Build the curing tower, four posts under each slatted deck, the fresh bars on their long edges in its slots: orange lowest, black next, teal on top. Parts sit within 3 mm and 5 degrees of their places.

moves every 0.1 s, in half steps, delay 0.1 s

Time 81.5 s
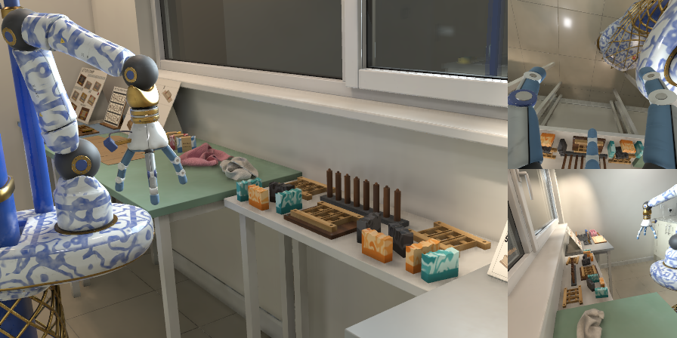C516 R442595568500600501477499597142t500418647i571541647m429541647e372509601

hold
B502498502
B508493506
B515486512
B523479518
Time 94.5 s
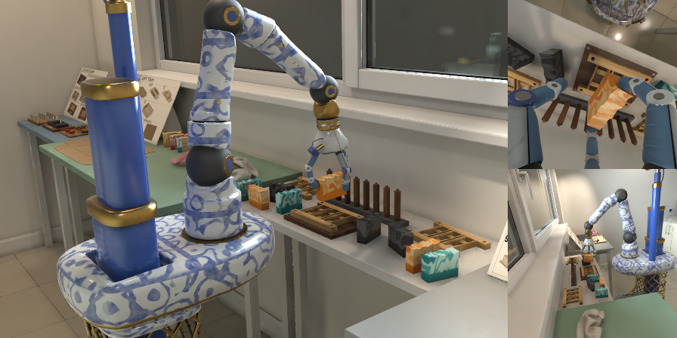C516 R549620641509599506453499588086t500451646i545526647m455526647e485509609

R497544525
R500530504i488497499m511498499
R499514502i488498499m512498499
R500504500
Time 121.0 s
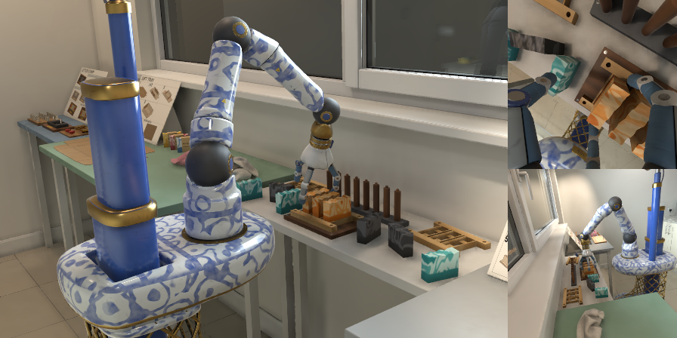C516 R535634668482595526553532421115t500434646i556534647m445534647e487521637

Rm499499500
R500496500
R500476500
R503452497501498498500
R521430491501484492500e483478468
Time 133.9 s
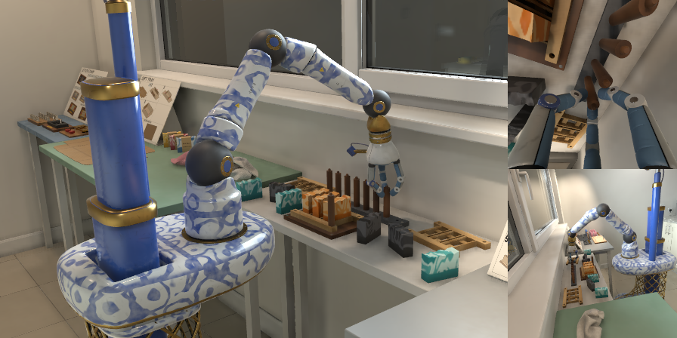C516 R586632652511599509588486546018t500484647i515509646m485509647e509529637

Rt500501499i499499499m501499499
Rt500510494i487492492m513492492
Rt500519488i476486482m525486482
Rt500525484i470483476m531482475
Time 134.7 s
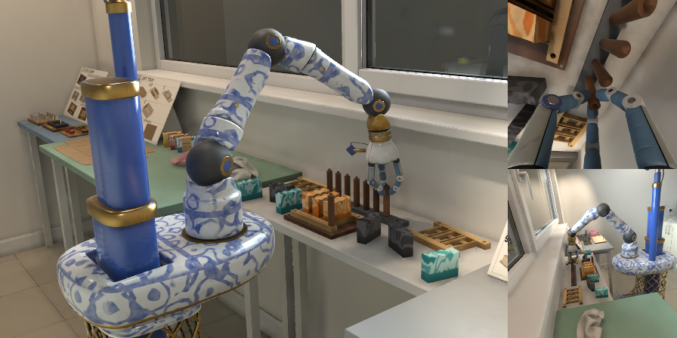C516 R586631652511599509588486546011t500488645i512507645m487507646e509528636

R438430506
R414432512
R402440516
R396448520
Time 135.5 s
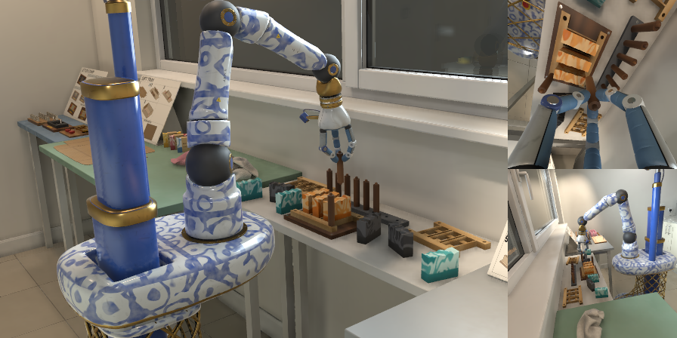C516 R551606657512599509587485546011t500488645i512507645m487508646e480509614

R390480524500500504500
R394508525
R408538522
R445572515
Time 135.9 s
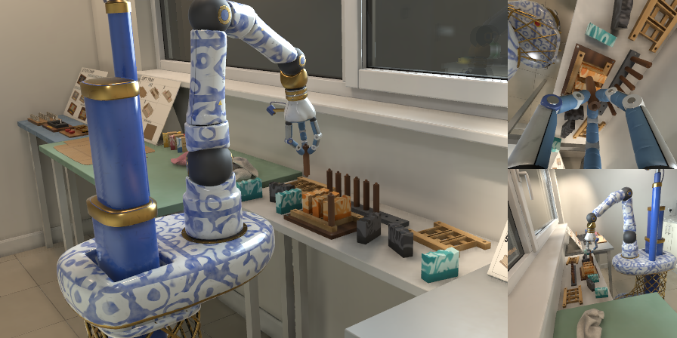C516 R529603661511599509588486546011t500488645i512507645m487508646e478506597

R483590506
R504580501
R510558497
R508534497
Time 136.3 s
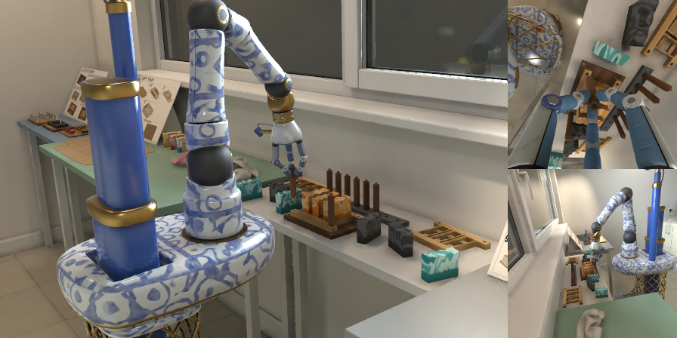C516 R522617663511599508588487546011t500488645i512507645m487508646e475507608

R504516500
hold
hold
hold
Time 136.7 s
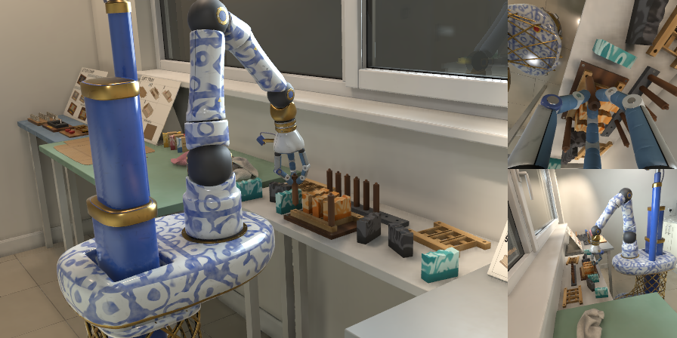C516 R523624663510599508588487546011t500488645i512507645m487508646e475508612

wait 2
R499508497496500499500
R497514497494500498500t500523486i471485478m530482476
R498514499
R500510500
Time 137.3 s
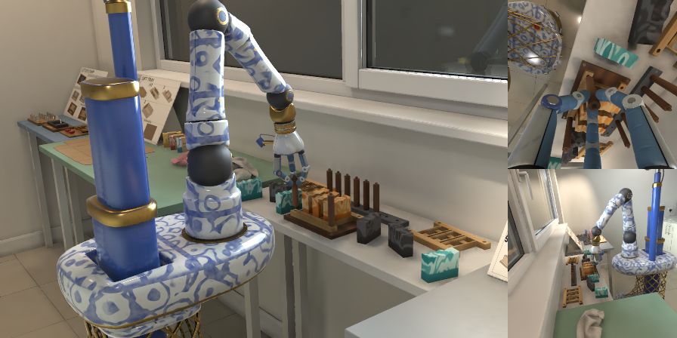C516 R523625663511599506588487546011t500488645i512507645m487508646e475509614

R501508498
R498508499
R500506500
R500504500
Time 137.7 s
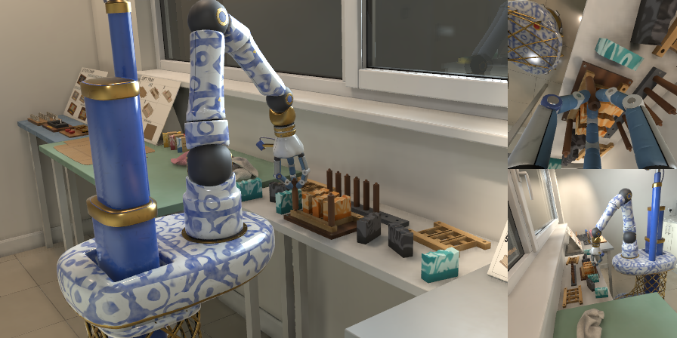C516 R523627663511599506588487546011t500488645i512507645m487507646e475509616

R500502500
hold
hold
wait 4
R500504500
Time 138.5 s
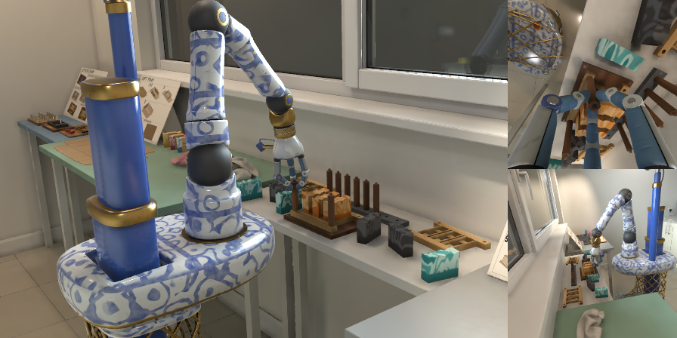C516 R523628663511599506588487546011t500488645i512507645m487507646e475509617

R500506500t500517490i477488485m524486483
R501506498t500506497i492496496m509495495
R501502498t500499500i501500500m499500500
Rt500499500i501501500m499500500
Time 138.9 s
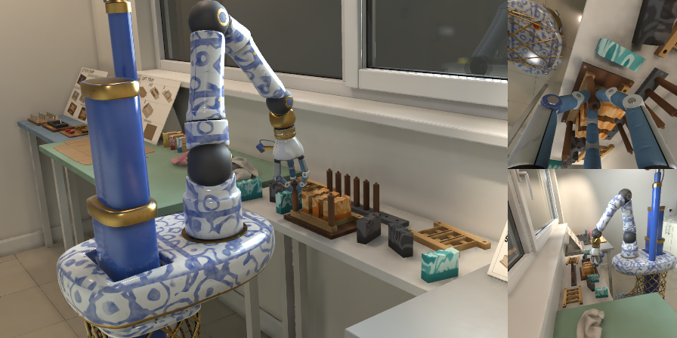C516 R523629663511599506588487546013t500487645i513508645m487508646e475510617

Rt500498500i501501500m499501500
Rt500498500i501501500m499501500
R500500500t500493500i505502500m496503500
Rt500487501i512506500m489506500
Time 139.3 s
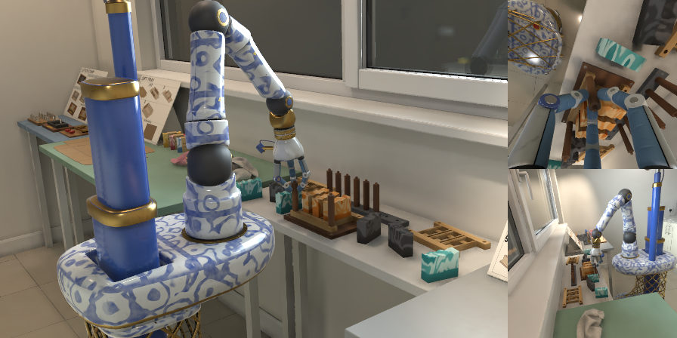C516 R523629663511599506588487546017t500485646i515509646m485509646e475510618

Rt500487501
Ri508504501
Rt500496500
Rt500498500
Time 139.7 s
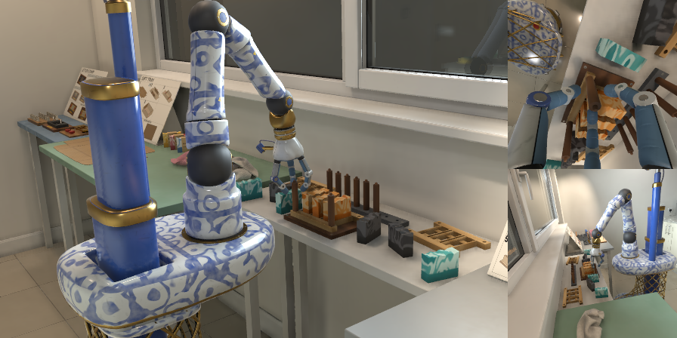C516 R523629663511599506588487546043t500471647i526515646m474515646e475510618

R500496500
R500476500
R501454503
R507432509500498500500
R517420522498494499500t500503500i497499500m502499500
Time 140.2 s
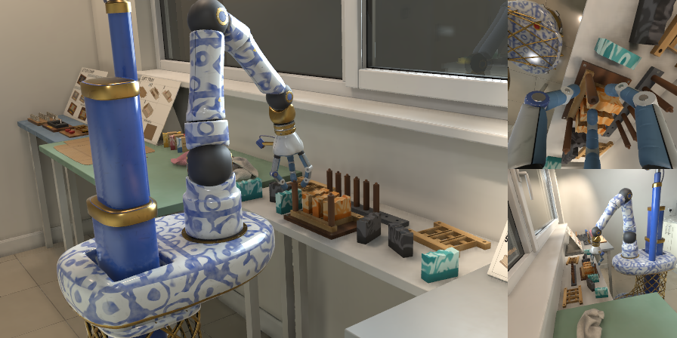C516 R523624663511599506588487546044t500470647i526515647m474515646e475508613

R536428546498490499500t500504500i496498500m504498500e494504515
R553446568498486499500t500504500
R563466582498484499500t500506498i492495497m508496497
R568480586499484497500t500501500i499499500m501499500
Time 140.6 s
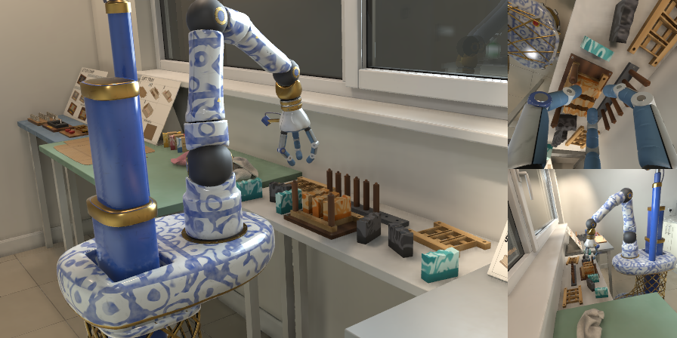C516 R529609672511599506584487553037t500474647i523513647m477514646e475509615

R569494589501484498500
R567506588501482498500
R563526582501484498500
R554544570501486496500
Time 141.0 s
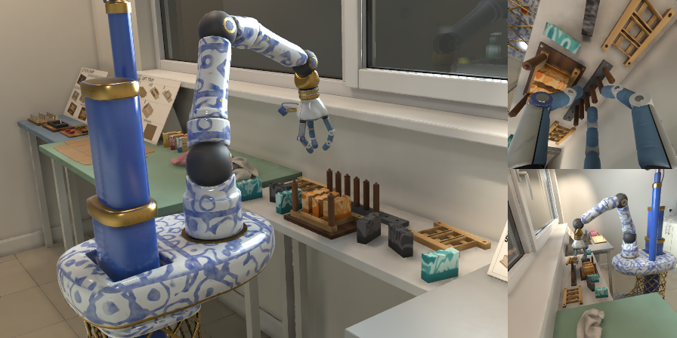C516 R543607690510599506577488562034t500475646i521512646m478512646e480518635

R536552546503490497500
R517550522
R506534507503498499500
R501516503
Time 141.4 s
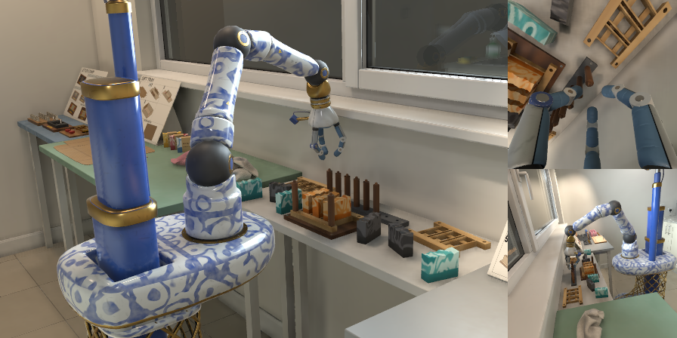C516 R551616701511599507573487567034t500475646i522512647m478512646e487527646

R500506500
hold
hold
hold
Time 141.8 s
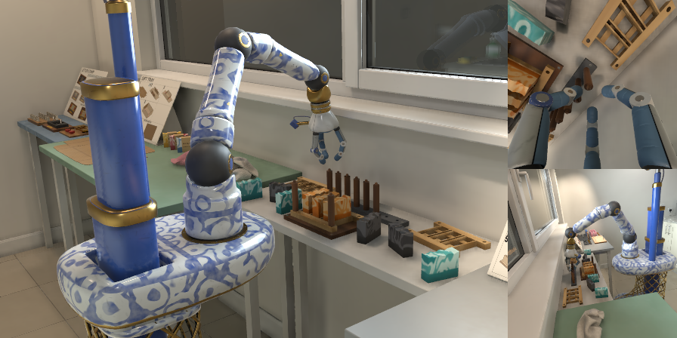C516 R551619701511599508572486568034t500475646i522512647m478512646e487527646

R500518496
R500536494e499512513
R500544496
R500540500
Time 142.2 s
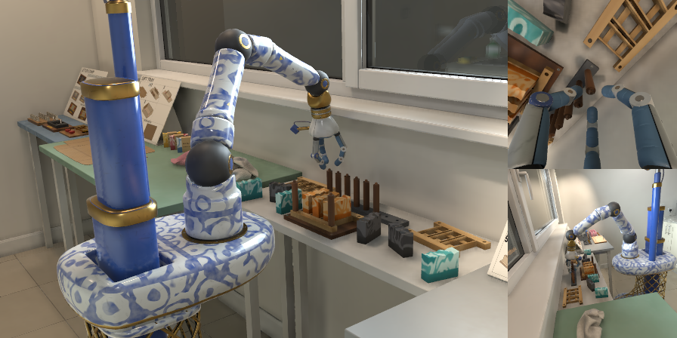C516 R551624700511599508572486568034t500475646i522512647m478512646e487528647

R500534500
R500528500t500502500i497499500m502499500
R500518500500500500500t500505500i496498500m504498500
R501510498i495498500
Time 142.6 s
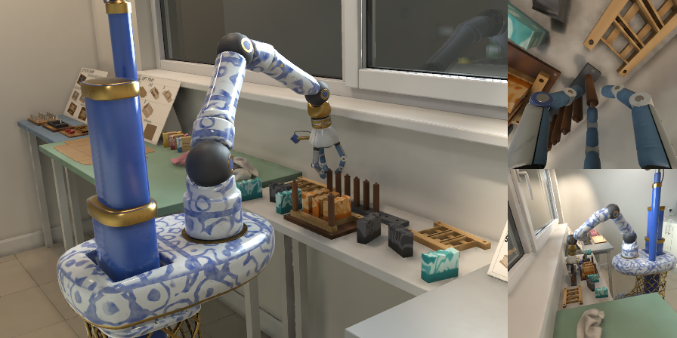C516 R551631701511599508572486568033t500476646i521512647m479512646e488531650

Rt500505500i496497500m504498500
Rt500505500i496497500m504498500
R500500500t500505500i496497500m504498500
Rt500505500i495498500m504498500
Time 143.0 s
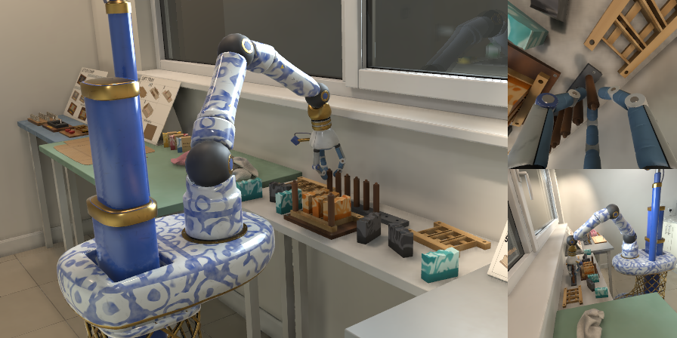C516 R551632700511599508572486568021t500482646i516509647m483510646e489532650

Rt500505500i495498500m504498500
Rt500505500i495498500m504498500
Rt500504498i493496496m506496497
Rt500514492i481489487m519489488
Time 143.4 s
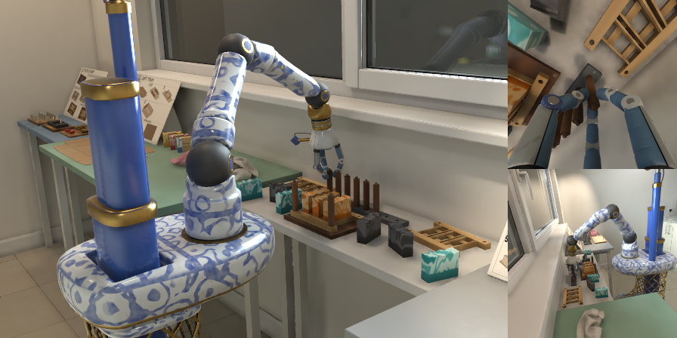C516 R551632700511599508572486568015t500486647i513508648m485509647e489532650

Rt500522485i471483476m529483477
Rt500524484i470482475m531483475
R498494499i471483476m530483476
R499474497
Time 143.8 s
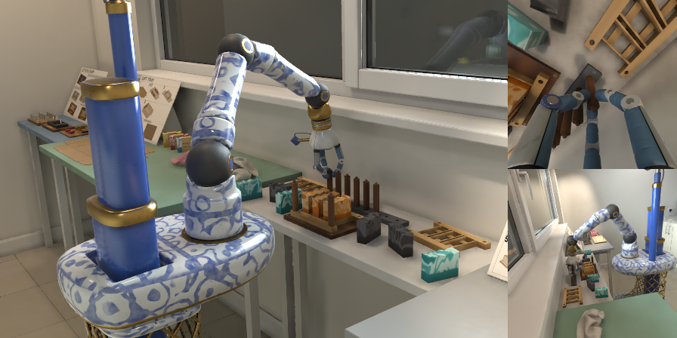C516 R551632700511599508572486568011t500488645i511507646m487508646e489532650

R497450490
R487436463t500522486
R473436430497500501500
R464458405
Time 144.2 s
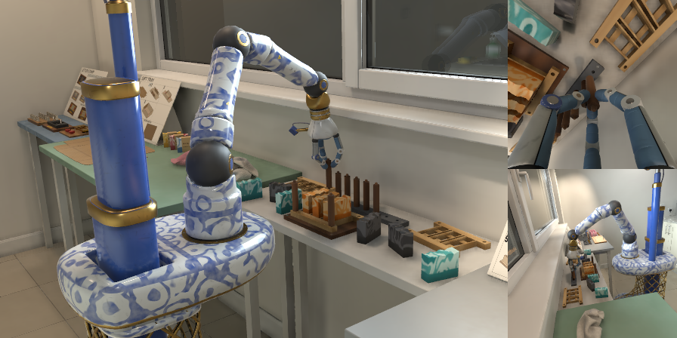C516 R549622695511599508572486568011t500488645i511507646m487508646e486526645

R464488398
R475520430497500501500
R489538468
R497534492
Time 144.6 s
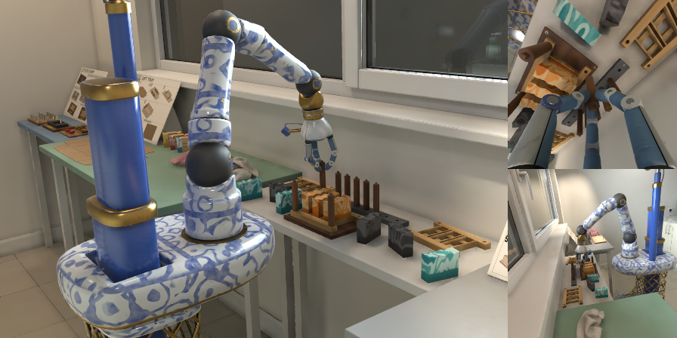C516 R544621678511599508572487568011t500488645i511507646m487507646e482516631

R500518496
R499506497
hold
hold
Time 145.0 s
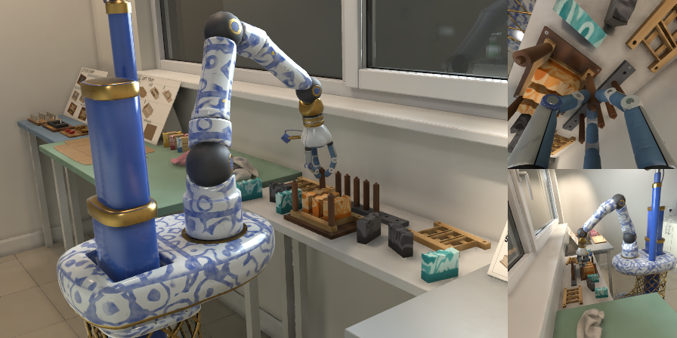C516 R543625677511599507572487568011t500488645i511507646m487507646e482517633

hold
R500500500
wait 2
R498504499498500499500
R496510500
R497512501m531484476
R498510499e496504511
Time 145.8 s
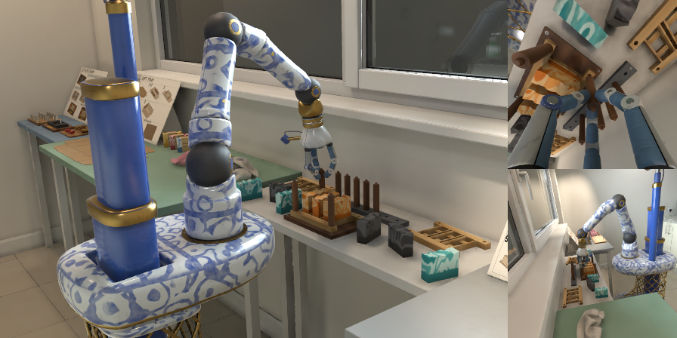C516 R543625677511599506572488568011t500488645i511507646m487507646e482518633

R500508500e496504509
R500508500
R501506498
R501504498
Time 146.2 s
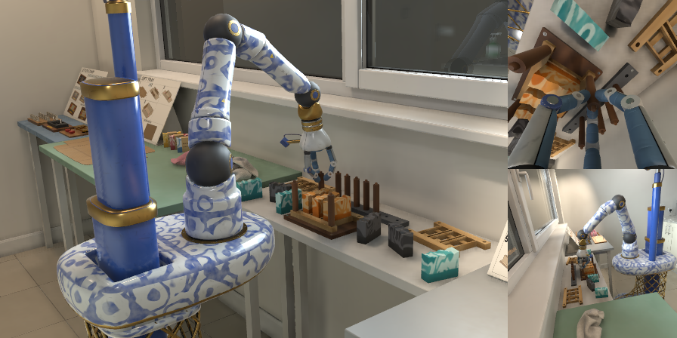C516 R543628678511599506572488568011t500488645i511507646m487508646e482519635

hold
hold
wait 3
R499500502
hold
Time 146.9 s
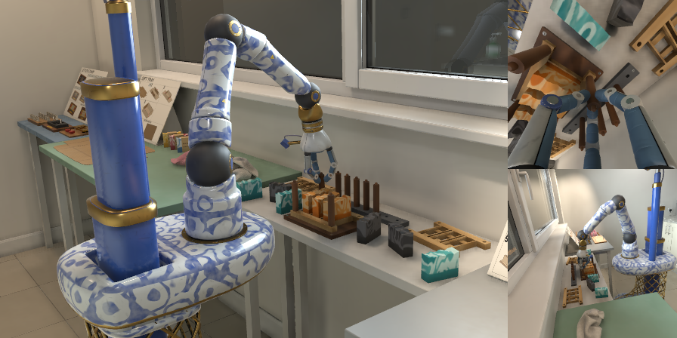C516 R543628677511599506572488568011t500488645i511507646m487508646e482519635

R500502500
R500504500t500517490i478486484m524487483
Rt500506497i492495495m509495495
Rt500499500i501500500m499500500
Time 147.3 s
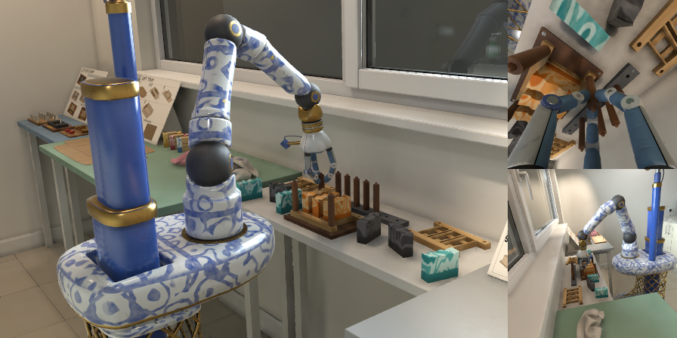C516 R543629678511599506572488568011t500488645i511507646m487508646e482519636

Rt500499500i501501500m499501500
Rt500498500i501501500m499501500
Rt500498500i501501500m499501500
Rt500494500i506503500m496502500
Rt500488500i512507500m489506500
Rt500487500
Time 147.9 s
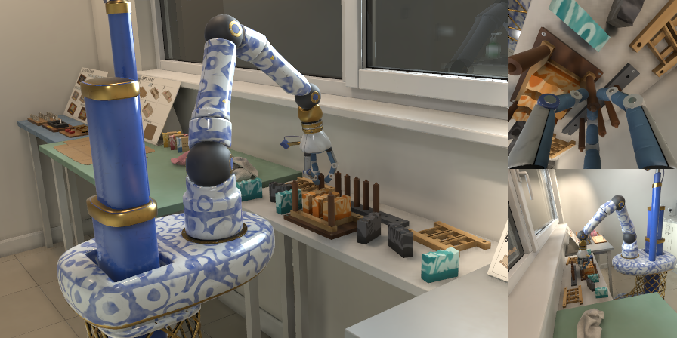C516 R543629678511599506572488568018t500484646i514508646m484509646e482519636

Rm493504500
Rt500495500
Rt500498500
R500496500t500499501
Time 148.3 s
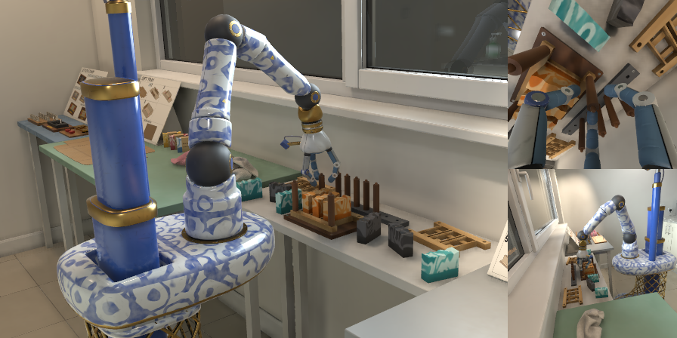C516 R543629678511599506572488568043t500471646i525515646m474515646e482519636

R500478500
R503456497
R517438489500504500500
R537432482502508501500t500503500i498499500m502499500
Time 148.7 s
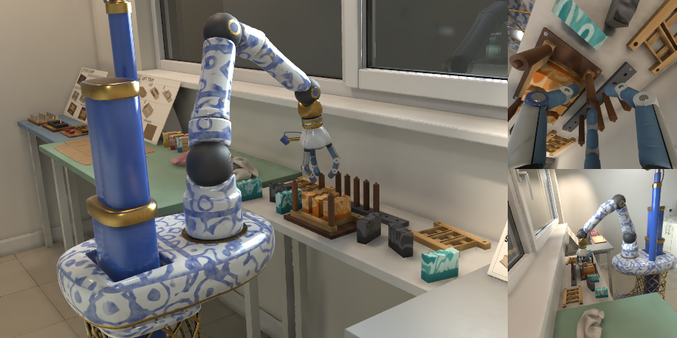C516 R543624678511599506572488568044t500470647i525515646m474515646e481517633

R563444469502514501500t500503499i497498499m503498499
R585464458502518501500t500511496i487492495m513492495
R596482451504520501500t500503500i498498500m503499500
R598492452504520501500t500507498i492495497m508496497
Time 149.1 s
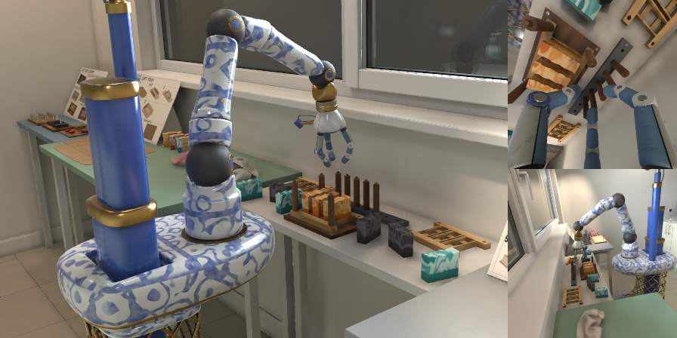C516 R555613672511599506578487561035t500474646i522513645m478513645e485516630

R595504453504520501500t500497502i504503503m496503503e554528521
R587516458504518500500e554530521
R561530470503512499500
R531536482
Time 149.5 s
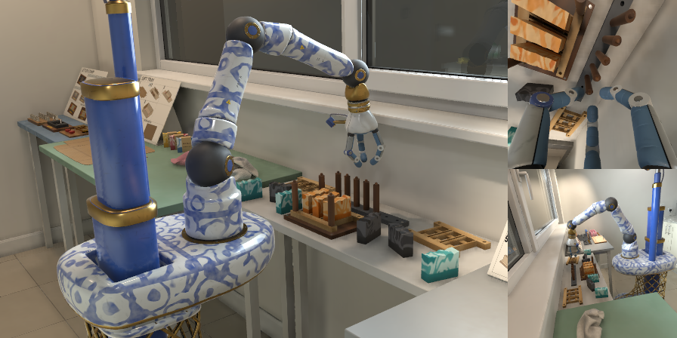C516 R573613663510599508586487550028t500477645i518511645m482511645e497522634

R512528492i501500500m499500500
R505514498
hold
hold
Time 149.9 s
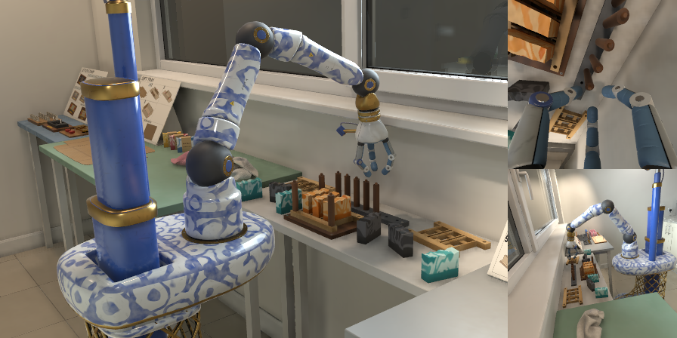C516 R580619660511599508587487547034t500475646i522513647m478513646e502524635

R500500500
hold
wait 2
R499518497
R499536497
